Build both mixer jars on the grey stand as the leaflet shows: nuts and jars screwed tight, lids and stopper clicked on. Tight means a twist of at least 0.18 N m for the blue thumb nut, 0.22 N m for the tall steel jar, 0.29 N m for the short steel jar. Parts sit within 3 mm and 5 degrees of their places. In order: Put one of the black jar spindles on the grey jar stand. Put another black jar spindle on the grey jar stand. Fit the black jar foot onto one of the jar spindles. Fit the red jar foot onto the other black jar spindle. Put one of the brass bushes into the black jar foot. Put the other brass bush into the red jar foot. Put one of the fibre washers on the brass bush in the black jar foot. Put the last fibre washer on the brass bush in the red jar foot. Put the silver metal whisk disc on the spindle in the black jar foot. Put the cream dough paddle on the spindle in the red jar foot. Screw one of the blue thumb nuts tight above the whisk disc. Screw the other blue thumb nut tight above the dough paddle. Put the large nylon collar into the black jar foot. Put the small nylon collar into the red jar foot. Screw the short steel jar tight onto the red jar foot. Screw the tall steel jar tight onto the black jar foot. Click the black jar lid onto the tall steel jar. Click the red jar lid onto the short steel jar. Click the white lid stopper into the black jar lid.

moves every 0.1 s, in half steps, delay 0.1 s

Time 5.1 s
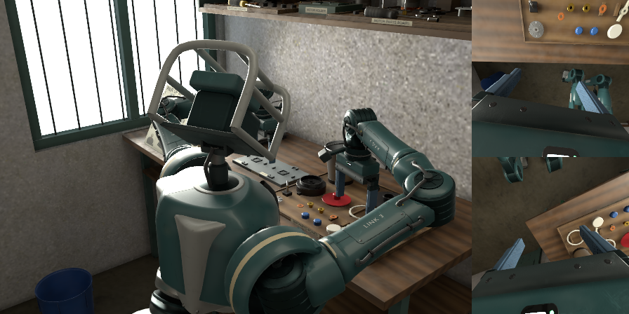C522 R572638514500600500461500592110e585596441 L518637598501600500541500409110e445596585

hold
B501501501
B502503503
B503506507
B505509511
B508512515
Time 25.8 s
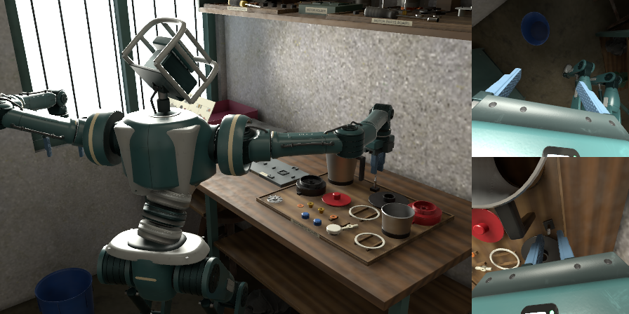C522 R622671636501600500579500562026e580618574 L339654654500600500600500495110e322590582

R497542495
R498546496
R498538499
R500524500
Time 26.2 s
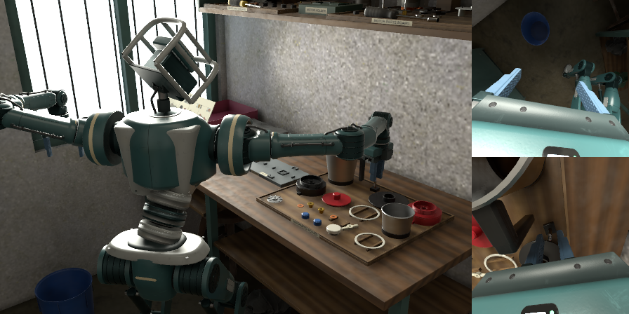C522 R622680635501600500579500562026e580619573 L339654654500600500600500495110e322590582

R500510500
hold
hold
R500500500499500502474
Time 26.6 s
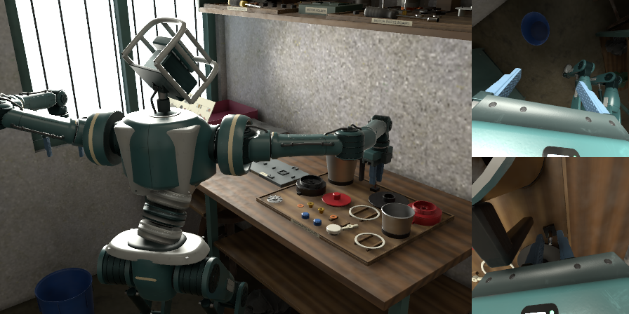C522 R622681635501600500579500562026e580619573 L339654654500600500600500495110e322590582

hold
R500500500
hold
hold
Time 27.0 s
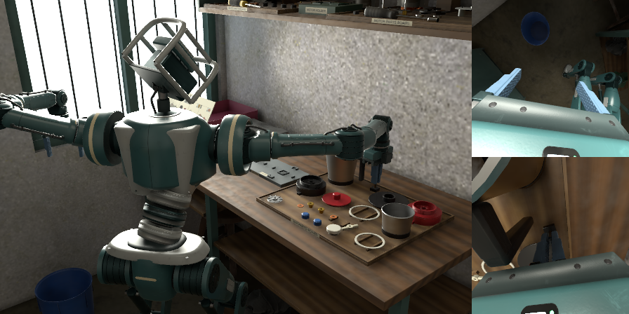C522 R622681635500600499579501562007e580619574 L339654654500600500600500495110e322590582

hold
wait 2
R500488500
R500470500
R500442500
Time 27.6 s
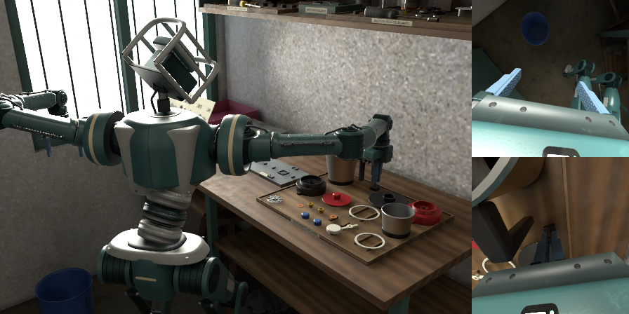C522 R622678635500600499579500562006e580619574 L339654654500600500600500495110e322590582

R500420500
R501404498e499478504 Le500502500
R500398500498500499500e500474513
R489396507e497476513
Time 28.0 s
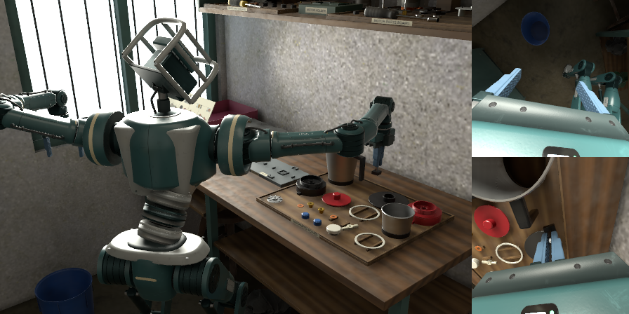C522 R622659635500600500579500562006e579615574 L339654654500600500600500495110e322591582

R473408514498502499500
R446434528500504500500
R421460541500504500500
R411476548499504502500
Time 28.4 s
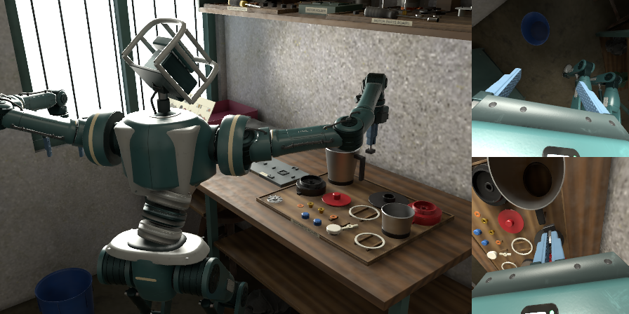C522 R613645639501600500580500560006e579612576 L339654654500600500600500495110e322591582

R408480548499504502500
R406486549
R406492549502504501500
R406500549e496484530
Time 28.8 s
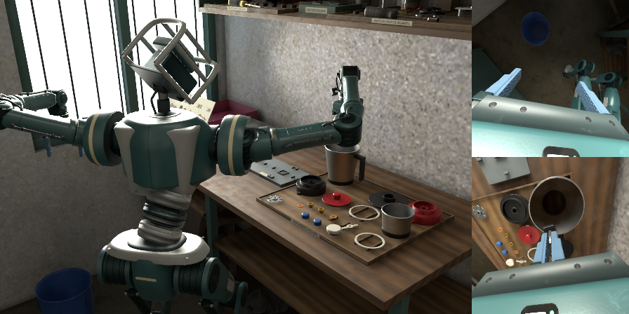C522 R591640652501600499582500557006e579610582 L339654654500600500600500495110e322591582

R406506549499504502500
R406512549499504502500
R408522548502504501500
R411530548502504501500
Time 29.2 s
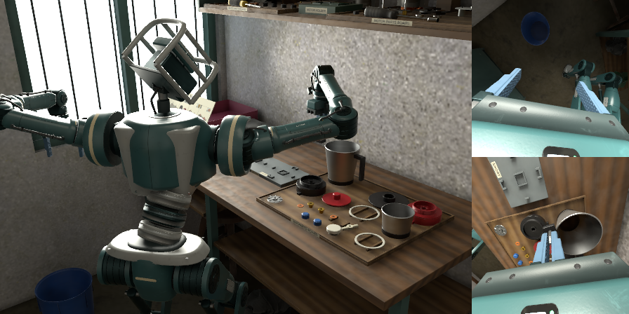C522 R571643662500600499584500555006e577608591 L339654654500600500600500495110e322591582

R412534546500504500500
R415538546500504500500
R417544543502504501500
R427560538500504503500
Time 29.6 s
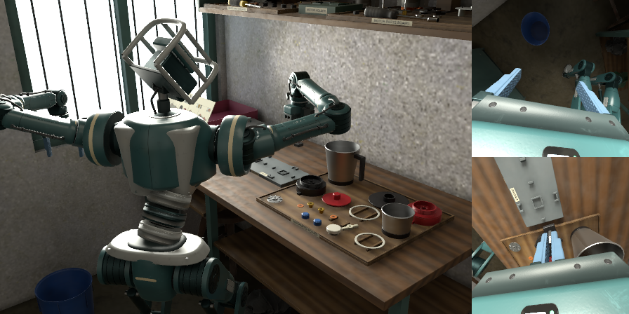C522 R552652672501600499585500552006e574608602 L338654654500600500600500495110e322591581

R442576532500504503500e485512542
R464588522
R481590510
R493578502
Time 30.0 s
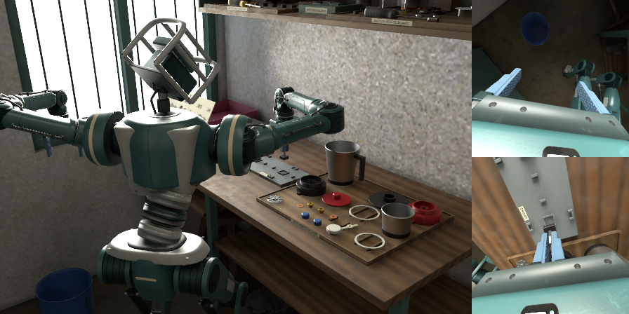C522 R543670677500600499586501551006e572612609 L338654654500600500600500495110e322591582

R499556502
R500530500
hold
hold
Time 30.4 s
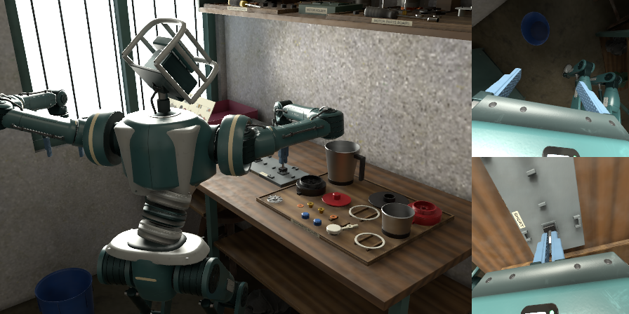C522 R543677677500600500586501551006e572615609 L339654654500600500600500495110e322591582

hold
R501500498500502500500
R503502500
R503504500500502500500
R500504500
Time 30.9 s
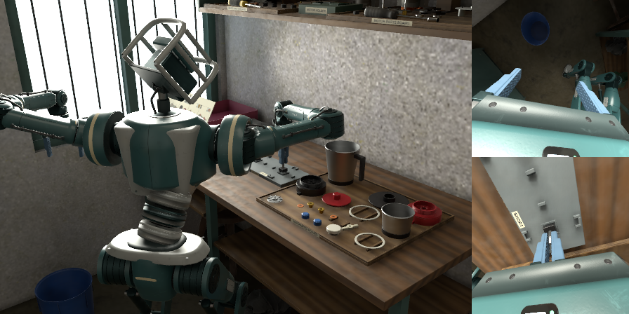C522 R543678677500600500587501550006e572616609 L339654654500600500600500495110e322591582

R500504500
R500504500
R500506500
R500508500
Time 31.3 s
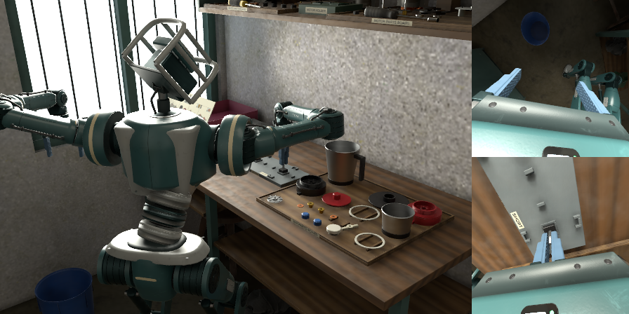C522 R543679677499600500587501550006e572616609 L339654654500600500600500495110e322591582

R500508500
R500504500
R500502500
hold
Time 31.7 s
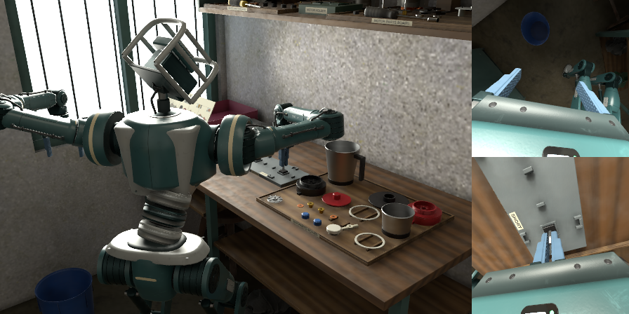C522 R543680677500600500587501550006e572616609 L339654654500600500600500495110e322591582

hold
R500500500500500500514
hold
hold
hold
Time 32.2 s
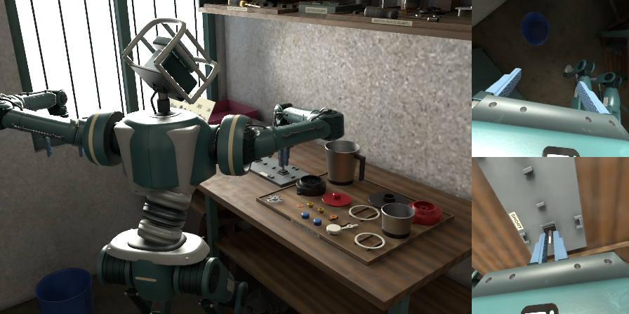C522 R543680677500600500587501550021e572616609 L339654654500600500600500495110e322591582

hold
hold
R500488500
R503474497500500500540
R512462479500496500540
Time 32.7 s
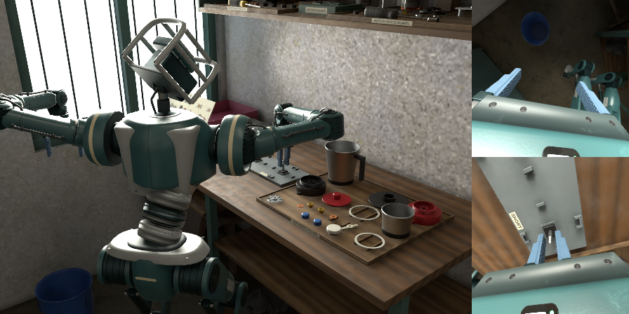C522 R543678677500600500587501550020e572616608 L339654654500600500600500495110e322591582

R526460457500492500540
R540472434500490500540
R547488419500488500540
R552498410498488499540
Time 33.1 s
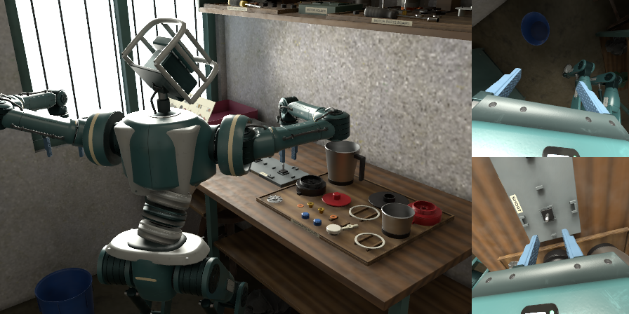C522 R550672666500600500584500555054e577615594 L338654654500600500600500495110e322591582

R553500412498490499540
R552502416500490500534
R547506422500490500500
R534516440500492500500
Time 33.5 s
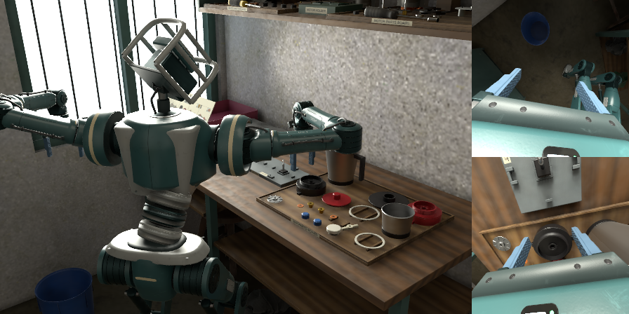C522 R561672647500600500579500561090e579618572 L339654654500600500600500495110e322591582

R522524461
R511518481498498499500
hold
hold
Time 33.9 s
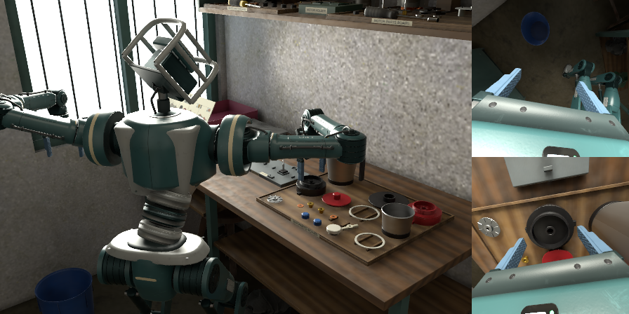C522 R565675640501600500577499564102e579619567 L339654654500600500600500495110e322591582

R500514500
R500528500
R500530500
R500524500
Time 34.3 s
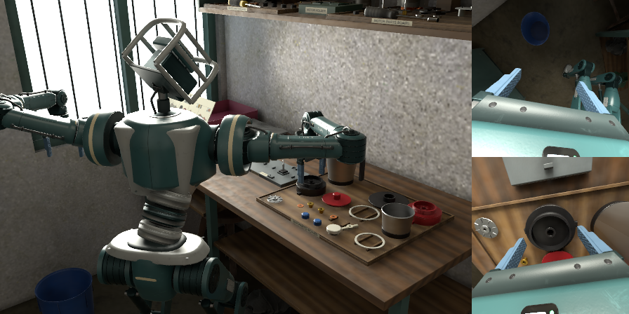C522 R565679640501600500577500564102e579619567 L339654654500600500600500495110e322591582

R500514500
R500508500
hold
hold
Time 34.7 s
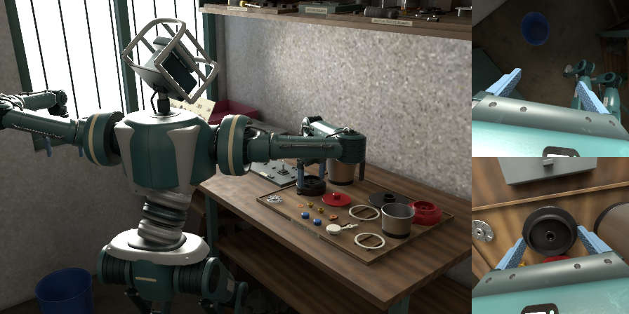C522 R565682640501600500577500564102e579620567 L339654654500600500600500495110e322591582

R499498502500500500460
R500498500500500500460
R502500501500500500460
R500500500500500500460
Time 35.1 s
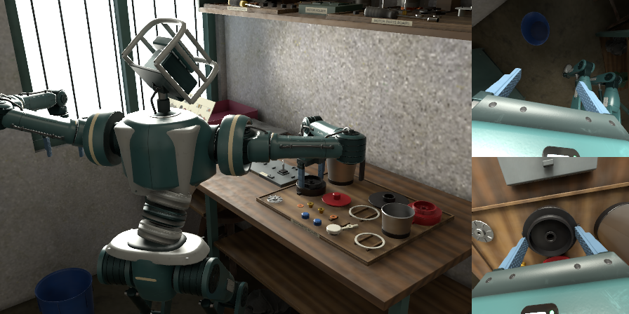C522 R565682640501600500577500564084e579620567 L339654654500600500600500495110e322591582

R500500500500498500490
R500500500500500500490
R500500500500500500490
hold
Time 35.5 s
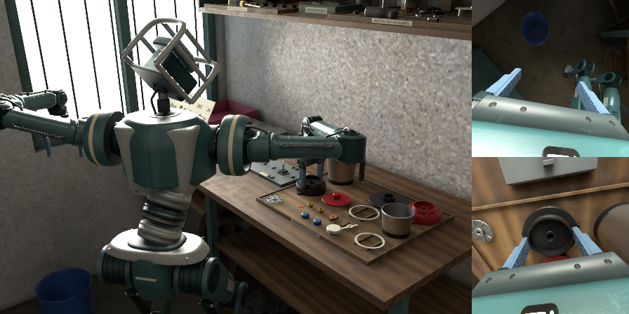C522 R565682640501600500577500564083e579620567 L339654654500600500600500495110e322591582

hold
hold
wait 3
R500488500
R497474503
